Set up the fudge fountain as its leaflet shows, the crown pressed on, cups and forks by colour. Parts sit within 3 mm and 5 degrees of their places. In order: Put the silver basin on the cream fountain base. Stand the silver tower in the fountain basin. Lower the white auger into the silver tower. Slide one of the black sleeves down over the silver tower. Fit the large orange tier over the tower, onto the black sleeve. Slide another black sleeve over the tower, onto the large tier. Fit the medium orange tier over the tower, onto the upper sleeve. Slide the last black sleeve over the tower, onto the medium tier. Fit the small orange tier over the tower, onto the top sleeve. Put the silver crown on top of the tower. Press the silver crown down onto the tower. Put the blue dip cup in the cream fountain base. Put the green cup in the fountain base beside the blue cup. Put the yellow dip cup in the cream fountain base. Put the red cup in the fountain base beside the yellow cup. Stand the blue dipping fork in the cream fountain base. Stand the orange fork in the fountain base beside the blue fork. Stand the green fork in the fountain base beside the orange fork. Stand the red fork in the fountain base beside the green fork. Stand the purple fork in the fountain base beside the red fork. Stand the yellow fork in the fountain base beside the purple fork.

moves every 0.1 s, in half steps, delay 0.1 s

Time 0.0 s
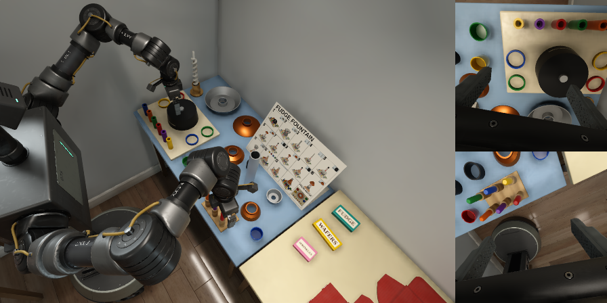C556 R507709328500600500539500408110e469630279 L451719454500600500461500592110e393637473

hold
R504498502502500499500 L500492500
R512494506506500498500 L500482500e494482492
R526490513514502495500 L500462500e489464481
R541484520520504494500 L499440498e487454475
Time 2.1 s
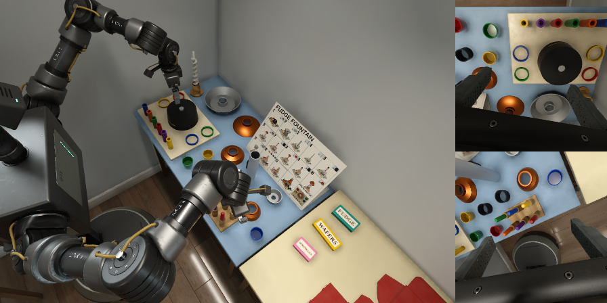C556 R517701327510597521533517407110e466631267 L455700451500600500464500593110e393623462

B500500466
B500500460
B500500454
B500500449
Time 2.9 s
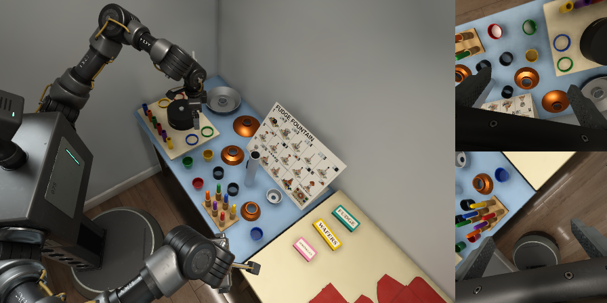C556 R505701277516597517504517402110e439632235 L483700414500600500493500600110e427623443

R499498498 B500500427
B500500423
B500500421
R497500499 B500500418
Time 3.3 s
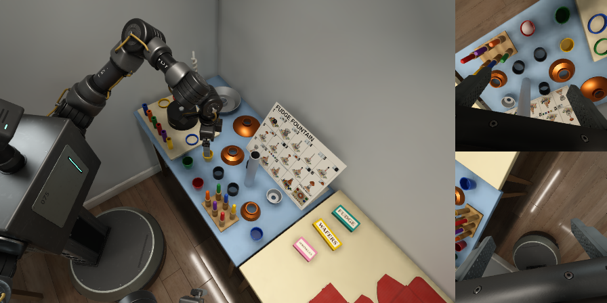C556 R486701243519597513481517403110e412631217 L496700381500600500516500599110e448623422

L499498498 B500500417
B500500415
B500500415
B500500414
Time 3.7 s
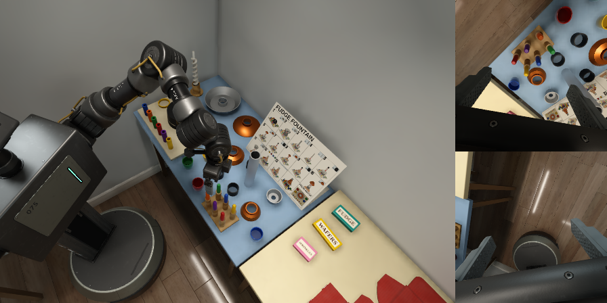C556 R457701212522597508457517411110e378632205 L501700343500600500541500591110e465623395

B500500416
B500500416
B500500420
B500500421
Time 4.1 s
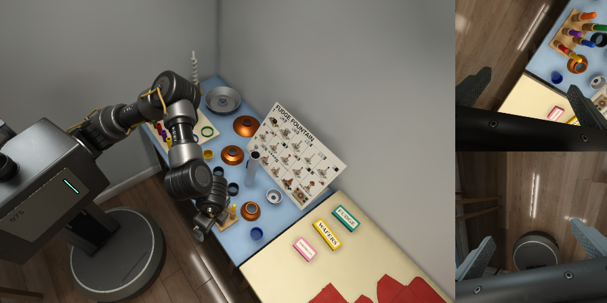C556 R421701189524597502436517425110e343632202 L496700305500600500562500578110e475623364

B500500425
B500500427
L501500502 B500500431
B500500435
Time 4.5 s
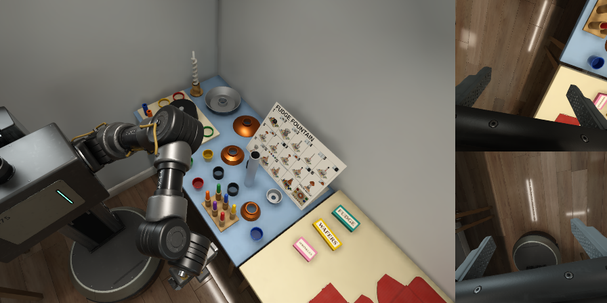C556 R385701177523597497421517441110e312632207 L484700273500600500578500563110e477623335

B500500441
R503498501 B500500447
B500500452
L502500503 B500500456
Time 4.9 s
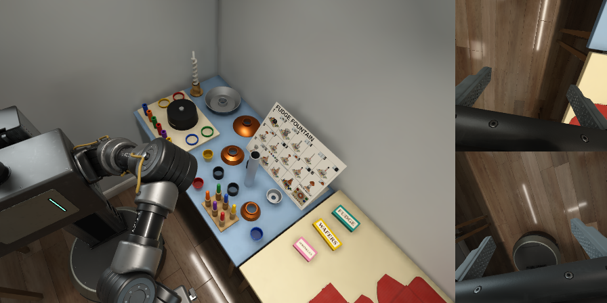C556 R357701173523597493413517455110e291631215 L471700251500600500587500549110e474623314

B500500463
B500500469
R501500502 B500500475
B500500482
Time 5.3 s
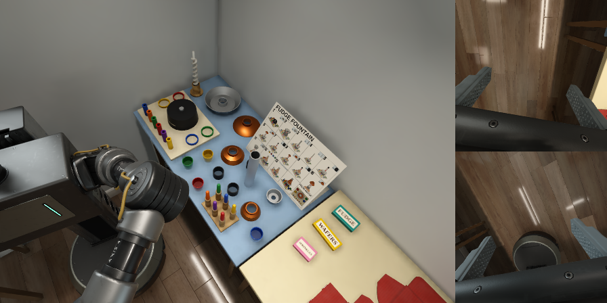C556 R341701173522597491409517463110e279631222 L462700240500600500592500540110e471623302

R506500501 L502500503 B500500489
hold
B501500503
B504500510
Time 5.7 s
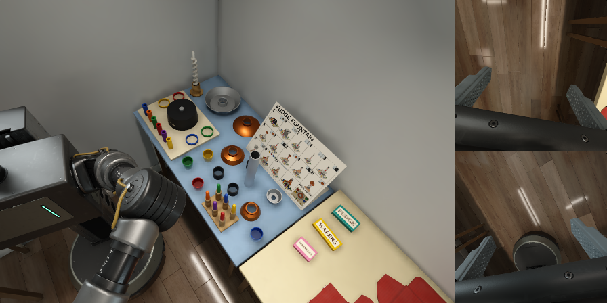C556 R338701173522597491408517465110e277632223 L460700238500600500592500538110e470623300

B507500518
B510500524
L504502499 B513500531
B516500537
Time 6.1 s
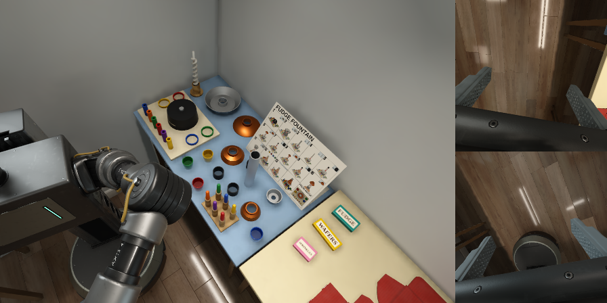C556 R351701169522597492411517459110e287632214 L468700242500600500590500544110e475623305

R503500501 B518501544
B520501549
B523501554
R503498501 L501500502 B525501558
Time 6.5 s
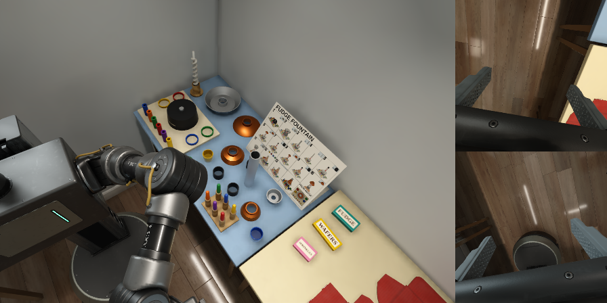C556 R380701164523597495417517446110e310632199 L486700253500600500582500557110e483623316

L501500502 B527502564
R503500501 B529502568
B531502572
R504500502 B532502575
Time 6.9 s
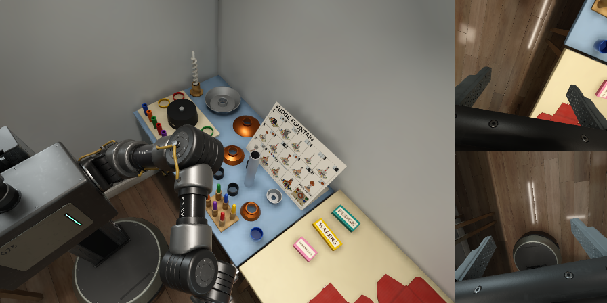C556 R422701163524597500430517431110e346631183 L507700272500600500569500572110e491623333

B533502579
L501500502 B534503581
B536503584
B536503582
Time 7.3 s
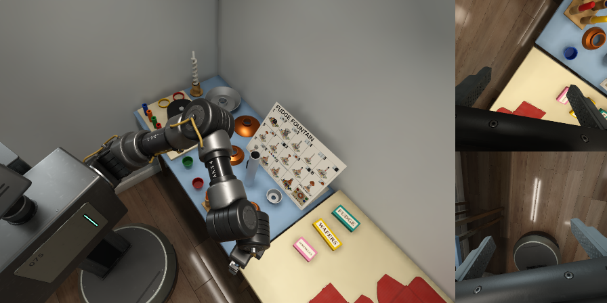C556 R471701173523597506449517416110e393632174 L526700300500600500549500587110e496623355

B536503582
B536503585
B535503583
B534503581
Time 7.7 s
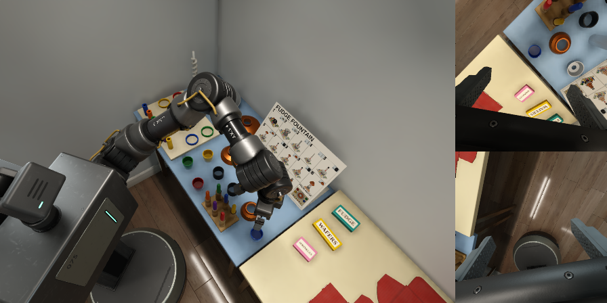C556 R518701196520597512472517405110e442631177 L539700333500600500525500597110e496623378

B534503579
B534503579
B532503575
B530503571
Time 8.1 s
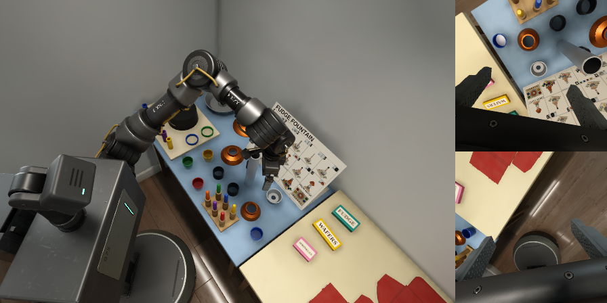C556 R555701228517597516496517402110e486631191 L543700366500600500501500600110e490623400

B529503567
B528502563
B525502557
B523502554
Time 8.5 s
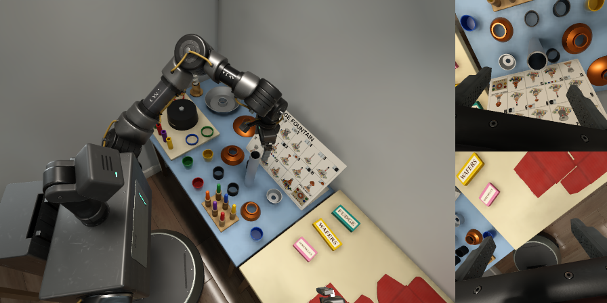C556 R579701261514597519515517403110e518631211 L540700393500600500482500598110e481623416

R498498497 B521502549
B518502542
L498498497 B516502537
R499500498 B513501530
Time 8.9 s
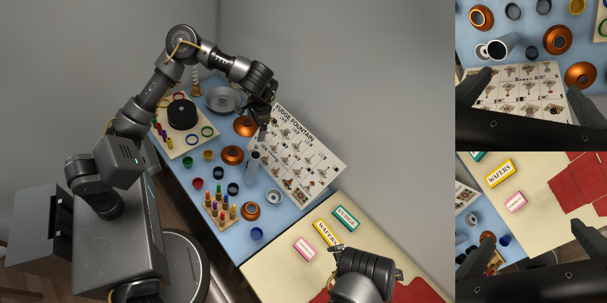C556 R592701285511597521528517406110e538631227 L535700411500600500468500595110e474623426

B510501524
R499500496 L501500497 B507501519
B504501513
R498498497 L501498497
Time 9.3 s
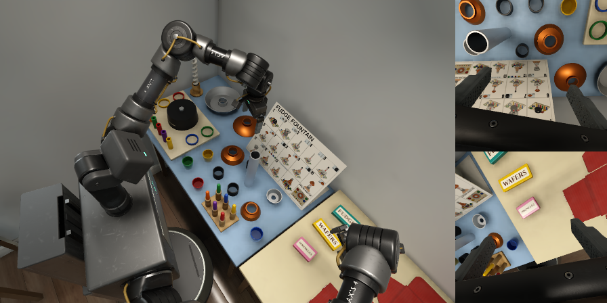C556 R596701295510597521533517407110e545632234 L533700418500600500463500593110e471623429

hold
L499498498
hold
hold
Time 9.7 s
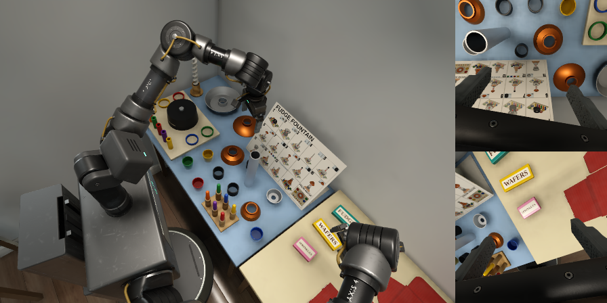C556 R596701294510597522534517407110e545632234 L533700418500600500463500593110e471623429

hold
hold
hold
hold
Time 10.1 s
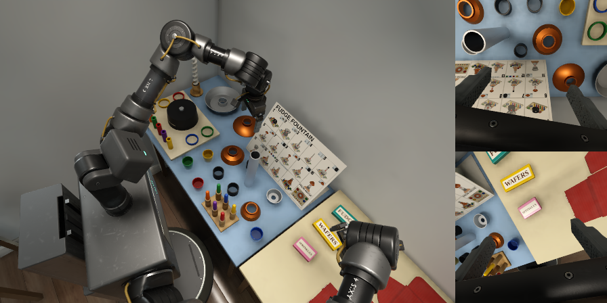C556 R596701295510597522534517407110e546632234 L532700418500600500463500593110e471623429

hold
L500500500
L498498501500500500472 B500500500
L499494506500504500500
L496490515503510501500
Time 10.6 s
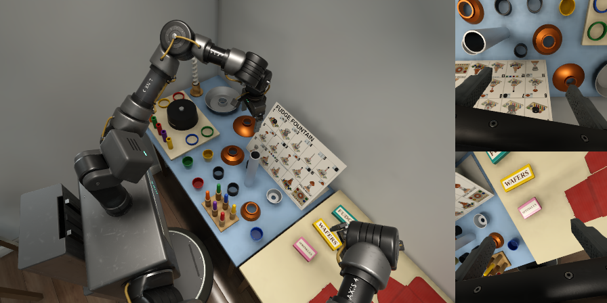C556 R596701295510597522534517407110e546632234 L532700418500600500464500593093e470623429

L489498534504520499500
L484510555507528500500
L480526570510534500500
L479536575510538500500
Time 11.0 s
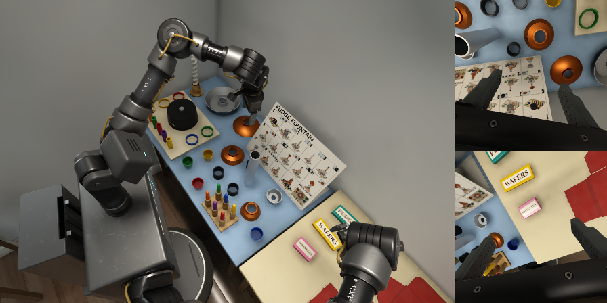C556 R596701295510597522534517407110e546632234 L530701428500600505481495598082e467623432

L480540572510538500500e481510525
L480540572511538502500e483512524
L480540570511540502500e486524532
L480544570511540505500e487532538
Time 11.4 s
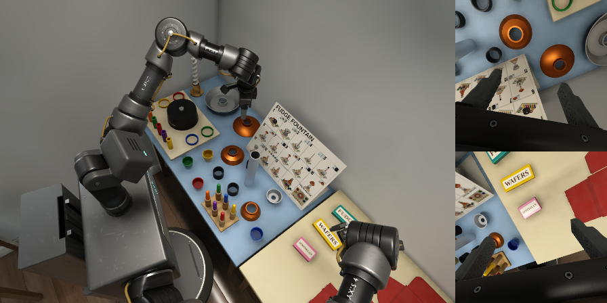C556 R596701295510597522534517407110e546632234 L526710443501599511509488599082e464626438

L482546569511538505500e489534537
L481546571511538505500e487538538
L480546570511538505500e485536535
L481544567512538506500e487538534
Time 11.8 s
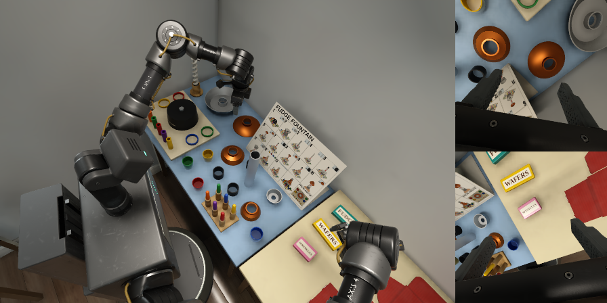C556 R596701295510597521534517407110e546632234 L522719457502598518535483592082e461633445

L481546567512538506500e487540534
L482548569512538506500e485546535
L482548569512538506500e486544532
L482548566511538509500e488542528
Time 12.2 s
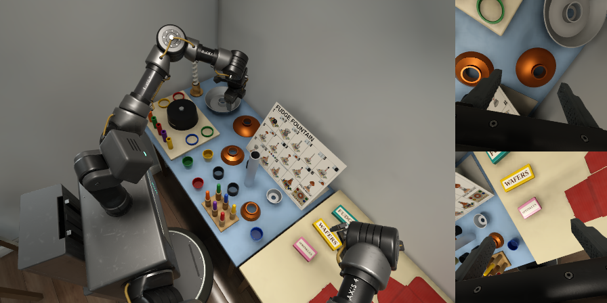C556 R596701295510597522534517407110e546632234 L518729471503597525559478578082e458642452

L484546565511538509500e487542526
L482548566512538511500e483550529
L482548566512538511500e483552529
L482550566512538511500e484550526
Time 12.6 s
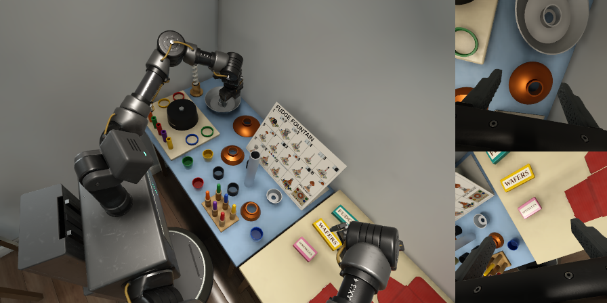C556 R596701295510597522534517407110e546631234 L515738484503595532579478557082e456652458

L482550566512536511500e483552524
L481550564512536511500e480556524
L483548563512536514500e482556520
L484550565512536514500e485558517
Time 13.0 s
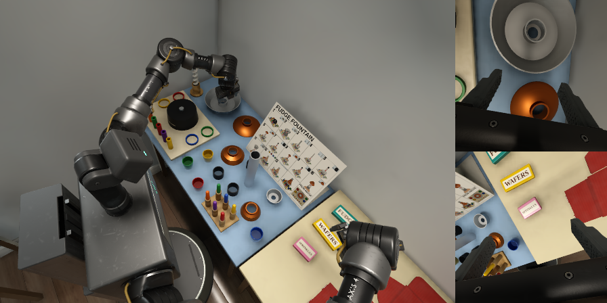C556 R596701295510597522534517407110e546632234 L511749497504592538592482534082e453663462

L484552562512536514500e486554515
L484554562513536515500e486556512
L484552562513536515500e491548508
L487552558513534515500e495548506
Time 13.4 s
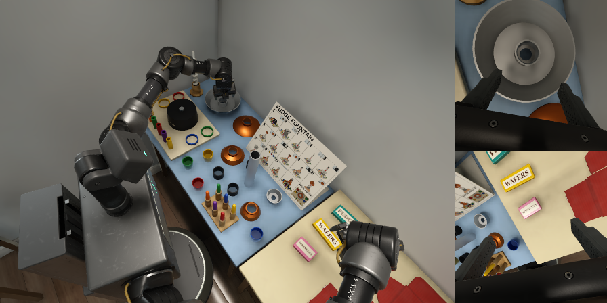C556 R596701295510597522534517407110e546632234 L508759510505589544599490508082e451674464

L487548548512530514500
L490542538508524512500
L494530526506518508500
L499518513503512505500
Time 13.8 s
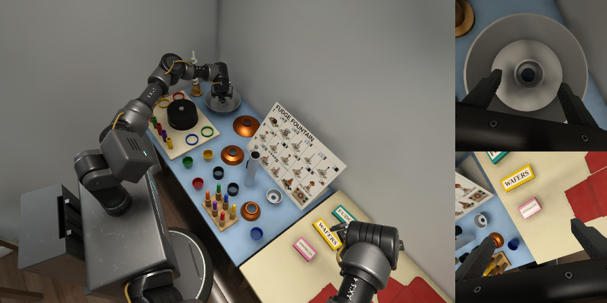C556 R596701295510597521534517407110e546632234 L506768518505587549600499491082e451680465

L499508503
L500502500
hold
hold
L501514504
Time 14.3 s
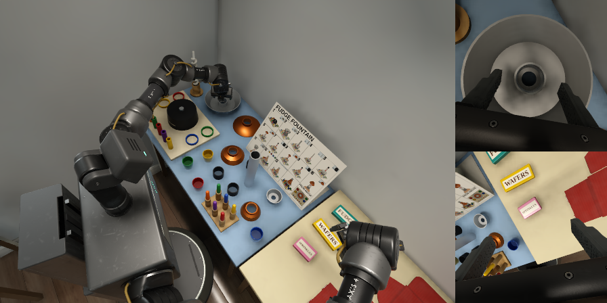C556 R596701295510597522534517407110e546632234 L506769519506587549599500488082e451681465

L503528508502500499500
L502546510
L504552512
L502544510
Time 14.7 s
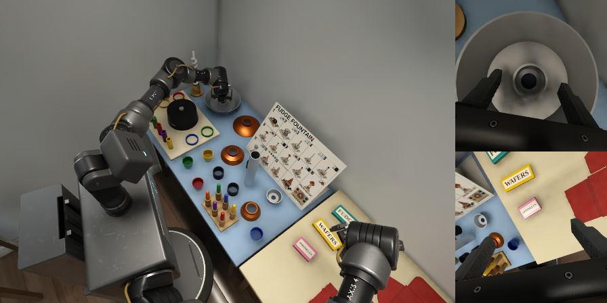C556 R596701295510597522534517407110e546632234 L506776520506586550599500488082e454686463

L502528506e505532497
L501512502e502518499
L498504501
hold
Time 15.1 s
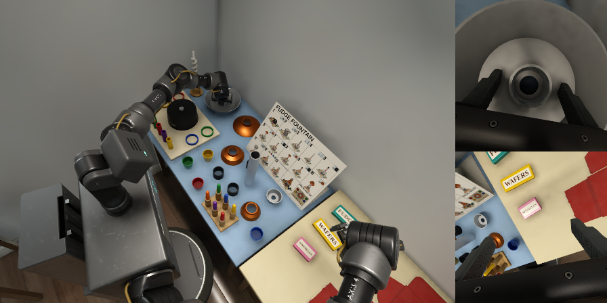C556 R596701295510597521534517407110e546631234 L507781522506586550599500488082e455690463

L500500500500500500464
hold
hold
hold
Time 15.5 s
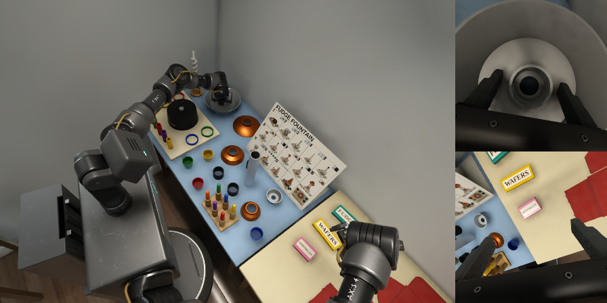C556 R596701295510597521534517407110e546631234 L507781522506586550599500488065e455690463

hold
hold
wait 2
L500486500
L499468498500502500500
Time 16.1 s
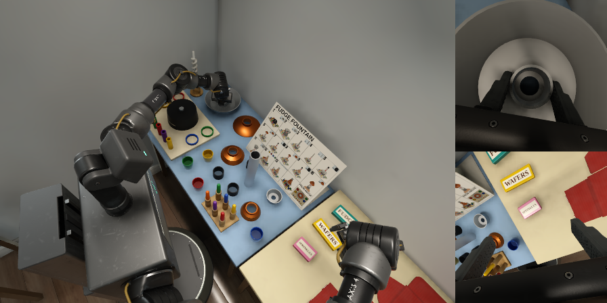C556 R596701295510597521534517407110e546631234 L507781522506587550599500488055e455690463

L494440495500510500500
L484416487500520500500
L464406476500526500500
L446410464500530500500
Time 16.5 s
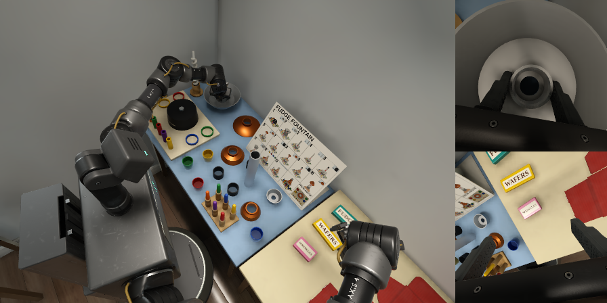C556 R596701295510597521534517407110e546631234 L504766519512587549597500477055e443680467

L430424456500532500500
L421436450500532500500
L414448445500532500500
L411458442500532500500
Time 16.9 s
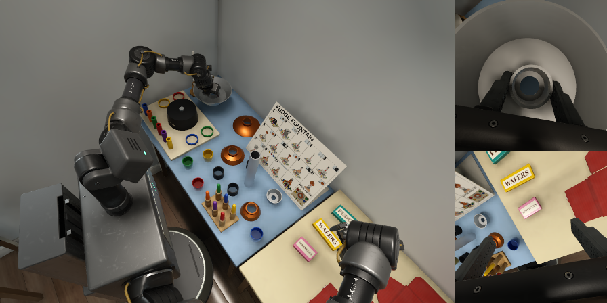C556 R596701295510597521534517407110e546631235 L488753510522586545590500456055e415676470

L409468442500532500500
L407476440500532500500
L404484438498532501500
L406492438498532501500e382562453
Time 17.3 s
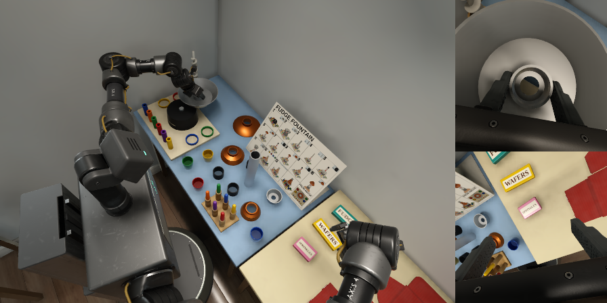C556 R596701295510597521534517407110e546631234 L470748498532586539577500437055e388684464

L414502443500530500500e396556448
L426512449500526500500e409536449
L444518465500520500500e429516457
L464522479500514500500e454510469
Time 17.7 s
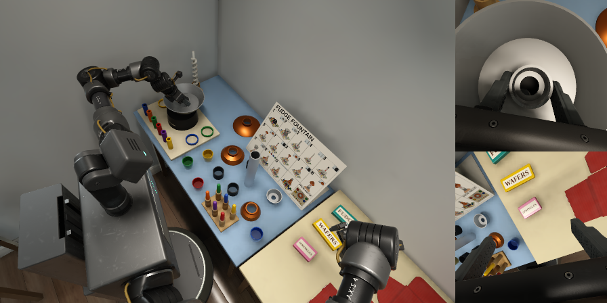C556 R596701295510597521534517407110e546632235 L455750488538586533565500424055e369692455

L483522490500508500500
L492520496
hold
hold
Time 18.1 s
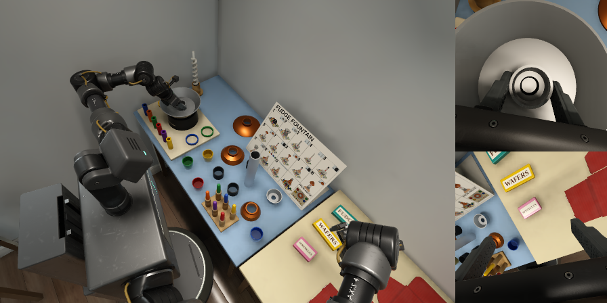C556 R596701295510597521534517407110e546631234 L452754487539586531562500421055e366693452

hold
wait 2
L502502499
L503506498
L502510499
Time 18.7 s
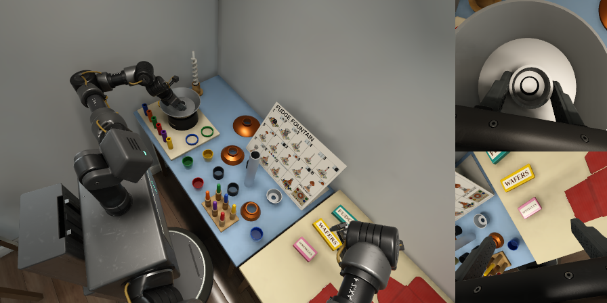C556 R596701295510597521534517407110e546631234 L453755487539586531562500421055e366693452

L500512500
L500512500
L499508498
L499504498
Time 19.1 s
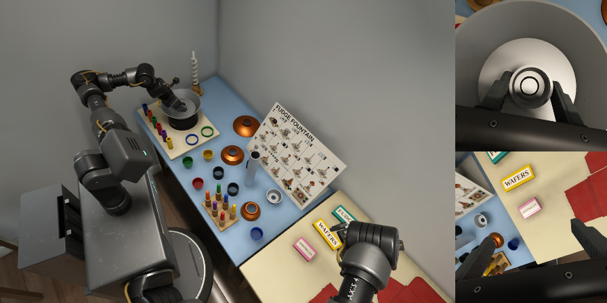C556 R596701295510597521534517407110e546631234 L453757487539586531562500421055e366693452

hold
hold
L502500499500500500515
hold
hold
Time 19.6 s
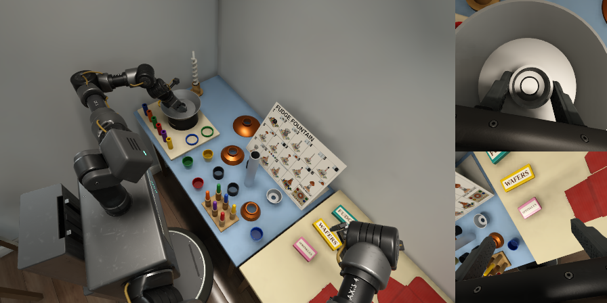C556 R596701295510597521534517407110e546631234 L453758487540586531562500422055e366693452

hold
hold
hold
L497494499
L496482498
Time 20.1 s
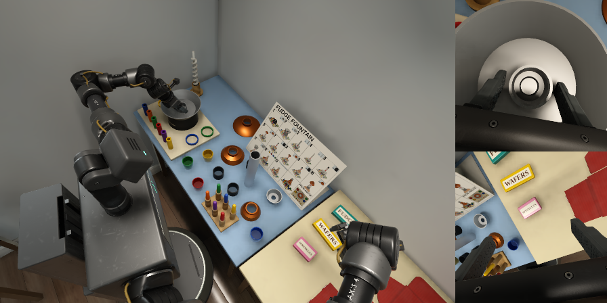C556 R596701295510597521534517407110e546631234 L453758487539586531562500421070e366693452

L494462495
L490444490500502500500
L500436478498508501504
L522442461496518501500e514468513
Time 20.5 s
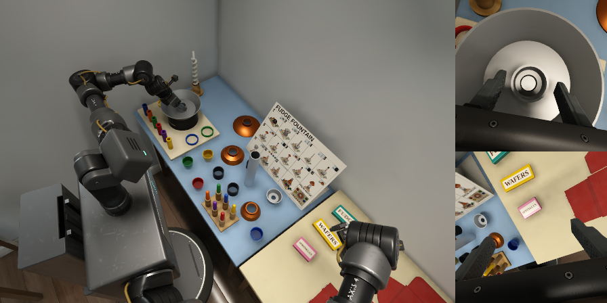C556 R596701295510597521534517407110e546631234 L452749485540586531561500421070e365692452

L545450442493528500500e518454519
L563460425492534498500e531454524
L575464414491536497500
L578470412491538494500
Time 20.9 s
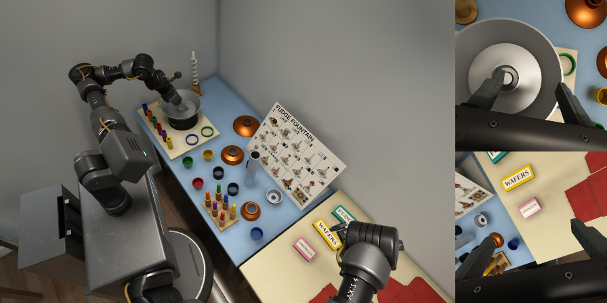C556 R596701295510597521534517407110e546631234 L461739473545587519545496411074e371684457

L578474412492538491500
L578476412493538490500
L578476412492538488500
L579478411494538487500
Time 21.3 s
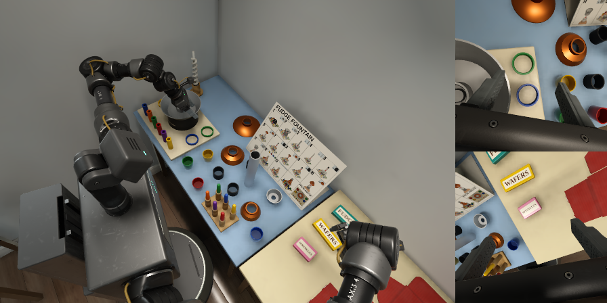C556 R596701295510597521534517407110e546631234 L477734455553585501519489402074e382681462

L579480411494536485500
L578482412496534483500
L581480413495534482500
L580482415496534481500
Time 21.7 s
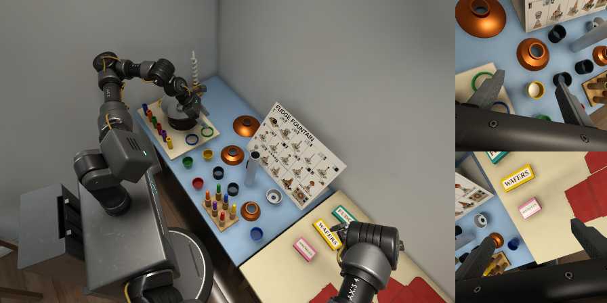C556 R596701295510597521534517407110e546631234 L493730437559579484493485401074e395680467

L581484413498534480500
L579486414498532477500
L579486414498532477500
Re498500501 L580488415497530475500e582506506
